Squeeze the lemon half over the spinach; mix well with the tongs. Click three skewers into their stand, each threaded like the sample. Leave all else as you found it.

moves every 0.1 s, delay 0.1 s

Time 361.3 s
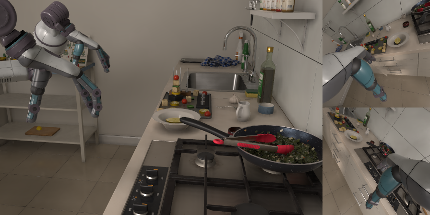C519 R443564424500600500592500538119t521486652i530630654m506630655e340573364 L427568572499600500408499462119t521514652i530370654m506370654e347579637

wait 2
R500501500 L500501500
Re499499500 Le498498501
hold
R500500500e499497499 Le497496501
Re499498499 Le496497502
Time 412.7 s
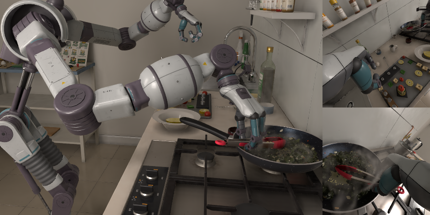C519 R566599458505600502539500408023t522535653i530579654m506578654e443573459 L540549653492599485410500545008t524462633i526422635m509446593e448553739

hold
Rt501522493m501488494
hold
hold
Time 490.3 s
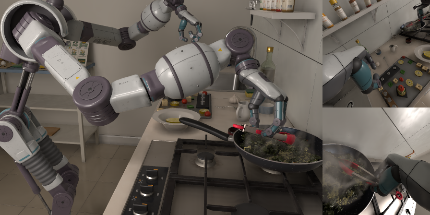C519 R572587450487598484559494419022t525533653i528578654m506573652e454570466 L540549653492599485410500545008t524462633i526422635m509446593e448553739

R485520516508515494500
R487517516508514494500
R492513510505508496500
R497510504
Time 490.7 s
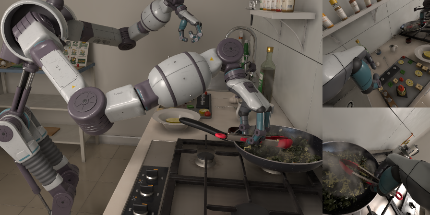C519 R566596457496600498539499408022t525533653i528578654m505573652e449580467 L540549653492599485410500545008t524462633i526422635m509446593e448553739

hold
hold
hold
hold
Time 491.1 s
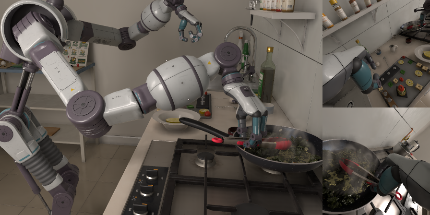C519 R566598458497600498539500408022t525533653i528578654m505573652e449580467 L540549653492599485410500545008t524462633i526422635m509446593e448553739

hold
hold
R501501500
Rt501533489
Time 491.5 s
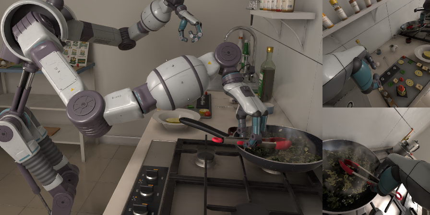C519 R566598458496600498539500408022t525533653i528578654m505573652e449580467 L540549653492599485410500545008t524462633i526422635m509446593e448553739

hold
hold
hold
Rt501524493i501484494m501492496
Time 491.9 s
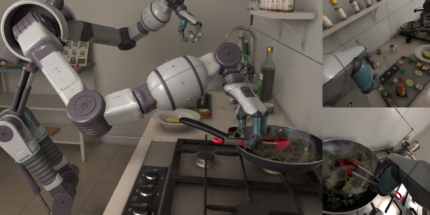C519 R566598458496600498539500408022t525533653i528577654m505573652e449580467 L540549653492599485410500545008t524462633i526422635m509446593e448553739

R500501500t500507499i500495499m500498499
Rt500499500i500501500m500501500
hold
Ri500501500m500501500
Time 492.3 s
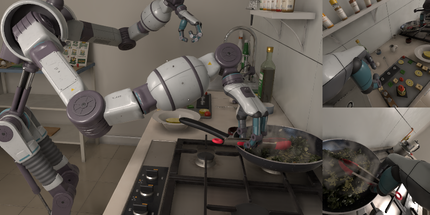C519 R566598458496600498539500408026t525531653i529579654m506574652e449580467 L540549653492599485410500545008t524462633i526422635m509446593e448553739

Rt500501500i500500499m500501500
Rt500499500i500502500m500503500
Rt498496499i500507500m500510500
Rt497493499i501511500m500516501
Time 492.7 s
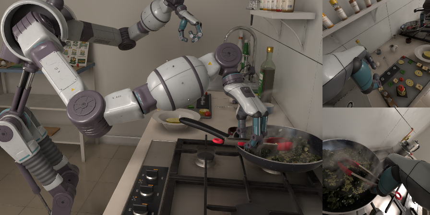C519 R566599458496600498539500408033t525528654i528583654m505578653e449580467 L540549653492599485410500545008t524462633i526422635m509446593e448553739

Rt496491499i501514500m500517501
Rt496489499i502515499m500513501
Rt497488499i502515499m500510501
Rt499491500i500509500m500510501
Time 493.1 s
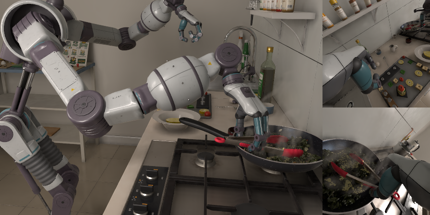C519 R566599458496600498539500408063t521516652i530602654m505597654e449580467 L540549653492599485410500545008t524462633i526422635m509446593e448553739

Rt501496501i500503501
Ri499498501m500505500
hold
R500499500
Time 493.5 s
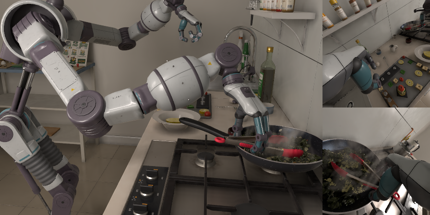C519 R566599458496600498539500408077t521509653i530607655m505606655e449580467 L540549653492599485410500545008t524462633i526422635m509446593e448553739

R500497500
R500493500
R500487500
R500481500e504490497
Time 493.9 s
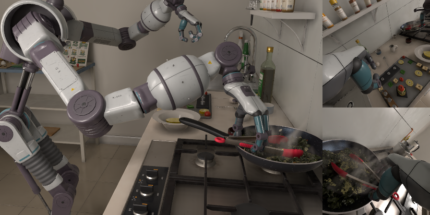C519 R566597458496600498539500408076t521510653i530606655m505606655e449580467 L540549653492599485410500545008t524462633i526422635m509446593e448553739

R499473500
R497467500
R492463501
R485461502
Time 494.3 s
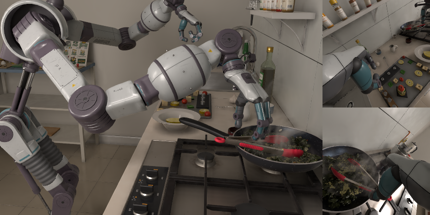C519 R565587458496600498539500408076t521510653i530606655m505606655e451575466 L540549653492599485410500545008t524462633i526422635m509446593e448553739

R476460503
R470461503e486477478
R467467504e476459464
R466471503e470448460
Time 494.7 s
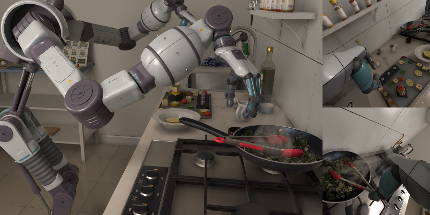C519 R555568459497600498539499408076t521510653i530606655m505606655e446564456 L540549653492598485410500545008t524462633i526422635m509446593e448553739

R467476503e469452466
R470477503e473458474
R476484503e479469482
R484489502e486480489
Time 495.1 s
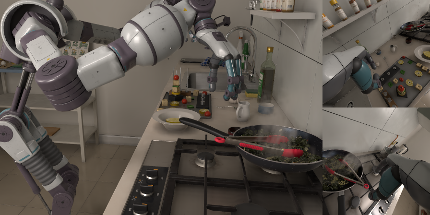C519 R542558461497600497539498408076t521510653i530606655m505606655e434547445 L540549653492599485410500545008t524462633i526422635m509446593e448553739

R492494501e492489494
R497498499
hold
hold
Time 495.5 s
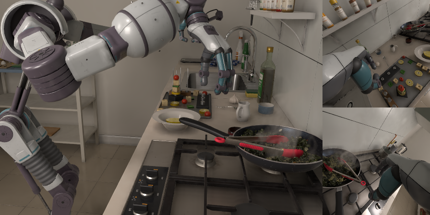C519 R538556461497600498539499408076t521510653i530606655m505606655e432544443 L540549653492599485410500545008t524462633i526422635m509446593e448553739

hold
hold
hold
hold
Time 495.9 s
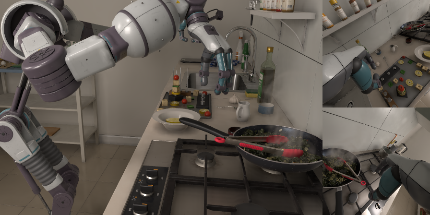C519 R538556461496600498539500408076t521510653i530606655m505606655e432544443 L540549653492599485410500545008t524462633i526422635m509446593e448553739

hold
hold
hold
hold
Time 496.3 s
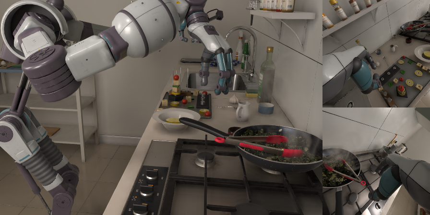C519 R538556461496600498539500408076t521510653i530606655m505606655e432544443 L540549653492599485410500545008t524462633i526422635m509446593e448553739

hold
hold
hold
hold
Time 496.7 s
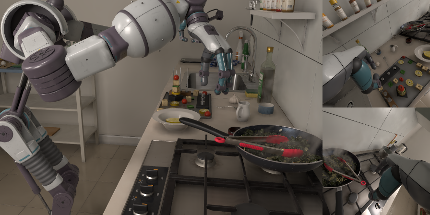C519 R538556461496600498539500408076t521510653i530606655m505606655e432544443 L540549653492599485410500545008t524462633i526422635m509446593e448553739

hold
hold
hold
hold
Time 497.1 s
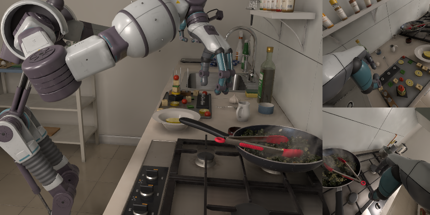C519 R538556461496600498539500408076t521510653i530606655m505606655e432544443 L540549653492599485410500545008t524462633i526422635m509446593e448553739

hold
hold
hold
hold
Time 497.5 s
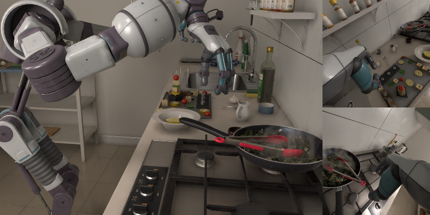C519 R538556461496600498539500408076t521510653i530606655m505606655e432544443 L540549653492599485410500545008t524462633i526422635m509446593e448553739

hold
hold
hold
hold
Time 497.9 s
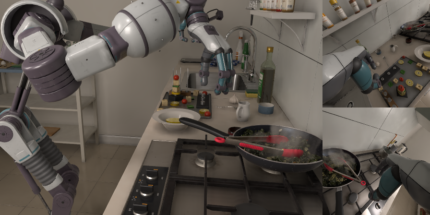C519 R538556461496600498539500408076t521510653i530606655m505606655e432544443 L540549653492599485410500545008t524462633i526422635m509446593e448553739

hold
hold
hold
hold
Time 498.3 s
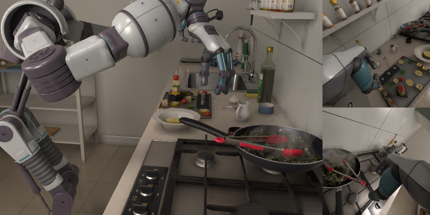C519 R538556461496600498539500408076t521510653i530606655m505606655e432544443 L540549653492599485410500545008t524462633i526422635m509446593e448553739

hold
hold
hold
hold
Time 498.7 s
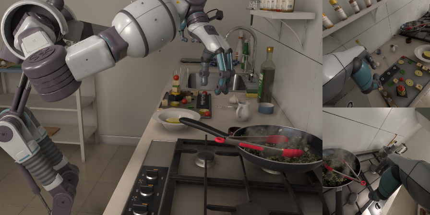C519 R538556461496600498539500408076t521510653i530606655m505606655e432544443 L540549653492599485410500545008t524462633i526422635m509446593e448553739

hold
hold
hold
hold
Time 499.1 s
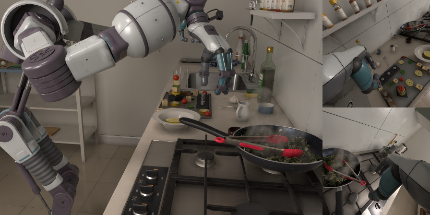C519 R538556461496600498539500408076t521510653i530606655m505606655e432544443 L540549653492599485410500545008t524462633i526422635m509446593e448553739

hold
hold
hold
hold
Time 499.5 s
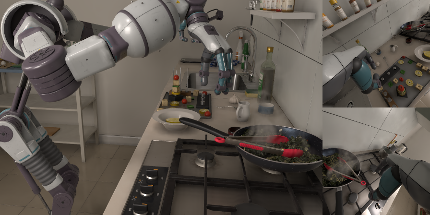C519 R538556461496600498539500408076t521510653i530606655m505606655e432544443 L540549653492599485410500545008t524462633i526422635m509446593e448553739

hold
hold
hold
hold
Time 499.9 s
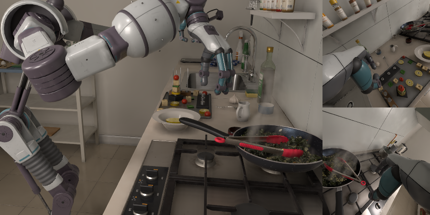C519 R538556461496600498539500408076t521510653i530606655m505606655e432544443 L540549653492599485410500545008t524462633i526422635m509446593e448553739

hold
hold
hold
hold
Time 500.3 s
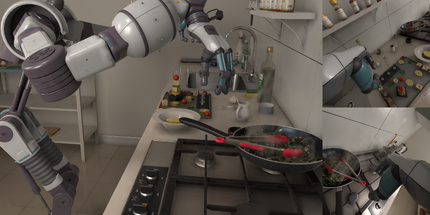C519 R538556461496600498539500408076t521510653i530606655m505606655e432544443 L540549653492599485410500545008t524462633i526422635m509446593e448553739

hold
hold
hold
hold
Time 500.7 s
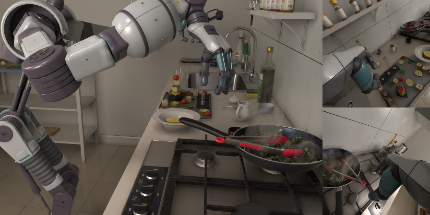C519 R538556461496600498539500408076t521510653i530606655m505606655e432544443 L540549653492599485410500545008t524462633i526422635m509446593e448553739

hold
hold
hold
hold
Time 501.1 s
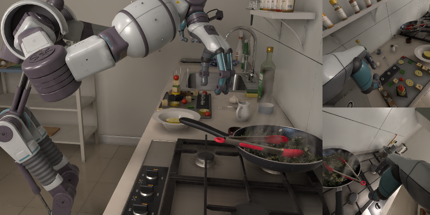C519 R538556461496600498539500408076t521510653i530606655m505606655e432544443 L540549653492599485410500545008t524462633i526422635m509446593e448553739

hold
hold
hold
hold
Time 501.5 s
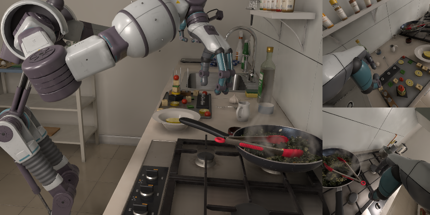C519 R538556461496600498539500408076t521510653i530606655m505606655e432544443 L540549653492599485410500545008t524462633i526422635m509446593e448553739

hold
hold
hold
hold
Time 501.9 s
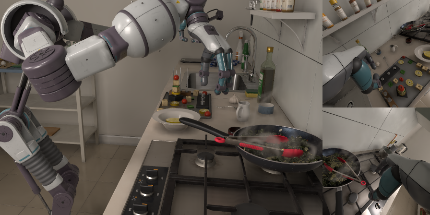C519 R538556461496600498539500408076t521510653i530606655m505606655e432544443 L540549653492599485410500545008t524462633i526422635m509446593e448553739

hold
hold
hold
hold
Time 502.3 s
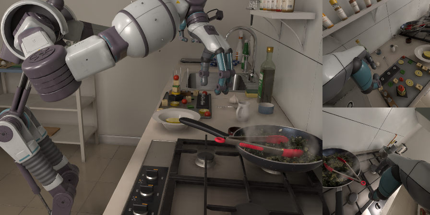C519 R538556461496600498539500408076t521510653i530606655m505606655e432544443 L540549653492599485410500545008t524462633i526422635m509446593e448553739

hold
hold
hold
hold
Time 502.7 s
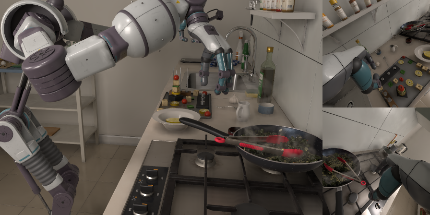C519 R538556461496600498539500408076t521510653i530606655m505606655e432544443 L540549653492599485410500545008t524462633i526422635m509446593e448553739

hold
hold
hold
hold
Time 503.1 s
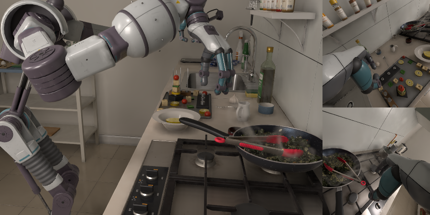C519 R538556461496600498539500408076t521510653i530606655m505606655e432544443 L540549653492599485410500545008t524462633i526422635m509446593e448553739

hold
hold
hold
hold
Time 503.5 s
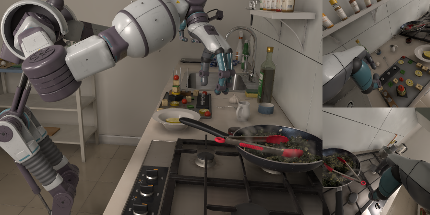C519 R538556461496600498539500408076t521510653i530606655m505606655e432544443 L540549653492599485410500545008t524462633i526422635m509446593e448553739

hold
hold
hold
hold
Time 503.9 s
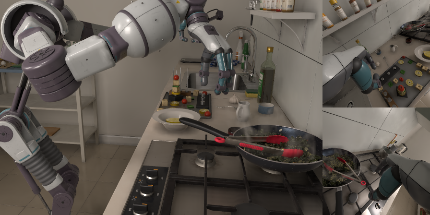C519 R538556461496600498539500408076t521510653i530606655m505606655e432544443 L540549653492599485410500545008t524462633i526422635m509446593e448553739

hold
hold
hold
hold
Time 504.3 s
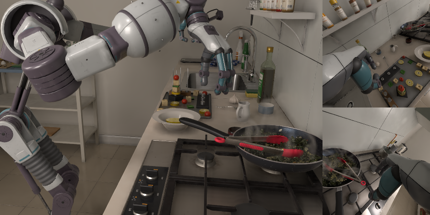C519 R538556461496600498539500408076t521510653i530606655m505606655e432544443 L540549653492599485410500545008t524462633i526422635m509446593e448553739

hold
hold
hold
hold
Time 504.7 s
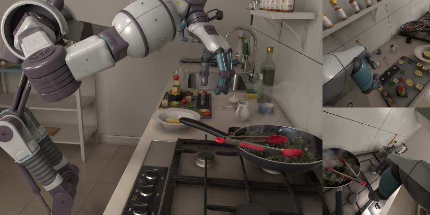C519 R538556461496600498539500408076t521510653i530606655m505606655e432544443 L540549653492599485410500545008t524462633i526422635m509446593e448553739

hold
hold
hold
hold
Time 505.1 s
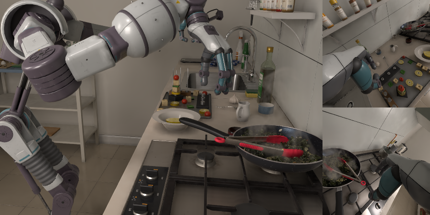C519 R538556461496600498539500408076t521510653i530606655m505606655e432544443 L540549653492599485410500545008t524462633i526422635m509446593e448553739

hold
hold
hold
hold
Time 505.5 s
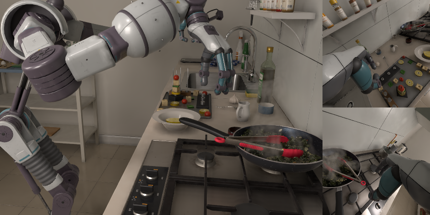C519 R538556461496600498539500408076t521510653i530606655m505606655e432544443 L540549653492599485410500545008t524462633i526422635m509446593e448553739

hold
hold
hold
hold
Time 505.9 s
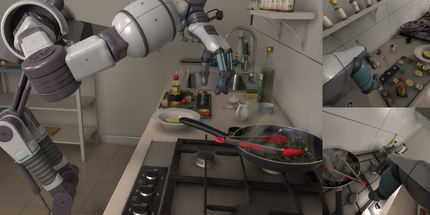C519 R538556461496600498539500408076t521510653i530606655m505606655e432544443 L540549653492599485410500545008t524462633i526422635m509446593e448553739

hold
hold
hold
L500509503500502499500
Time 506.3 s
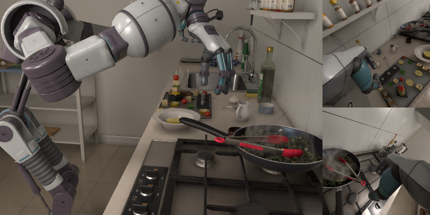C519 R538556461496600498539500408076t521510653i530606655m505606655e432544443 L540549653492599485410500545008t524462633i526422635m509446593e448553739

L500520506501506497500
L500536512502510496500
L501545516502513494500
L501552518502514493500
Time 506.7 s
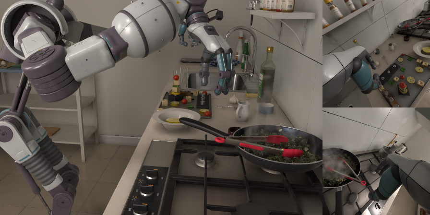C519 R538556461496600498539500408076t521510653i530606655m505606655e432544443 L540559656495599487416503554008t524462633i526422635m509446593e442560742

L501551516502514493500
L500540513501511495500
L500527508501508497500e488509505
L500513504
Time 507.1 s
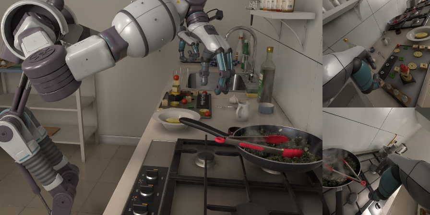C519 R538556461496600498539500408076t521510653i530606655m505606655e432544443 L541578663502599490427509568008t524462633i526422635m509446593e434568745

hold
hold
hold
hold
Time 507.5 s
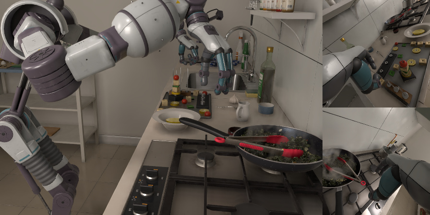C519 R538556461496600498539500408076t521510653i530606655m505606655e432544443 L541580663502599490429509570008t524462633i526422635m509446593e434568745

Le499489506
Le497479511
Le497474512
Le497475511
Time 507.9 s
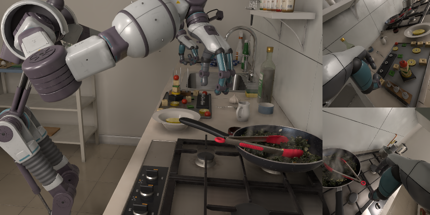C519 R539556461496600498539500408076t521510653i530606655m505606655e432543443 L541580663502600490429508570008t524462633i526422635m509446593e433561749

Le497475510
L500500500e497475509
Le498480507
hold
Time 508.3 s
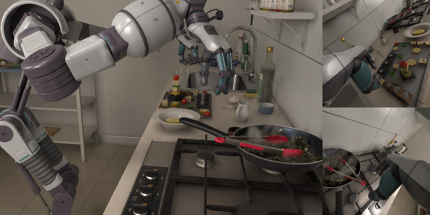C519 R538556461496600498539500408076t521510653i530606655m505606655e432543443 L541580663502600491429508570008t524462633i526422635m509446593e432553752

hold
hold
hold
L500502500
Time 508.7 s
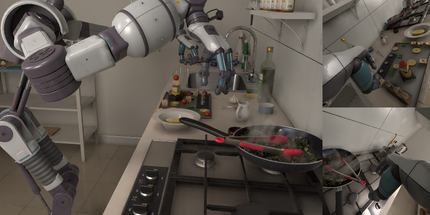C519 R538556461496600498539500408076t521510653i530606655m505606655e432544443 L541580663502600490429509570008t524462633i526422635m509446593e432551753

L500506499
L500512499
L500519499
L500524499t500497500i500502500
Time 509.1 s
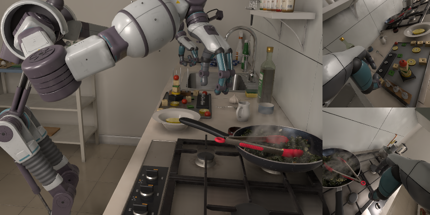C519 R538556461496600498539500408076t521510653i530606655m505606655e432544443 L541584663502599490429509570008t524462633i526422635m509446593e432553752

L500522500t500494500i501505500
L501516500t500494500e498503501
L500509500i501505500
Lt499497500i500505500
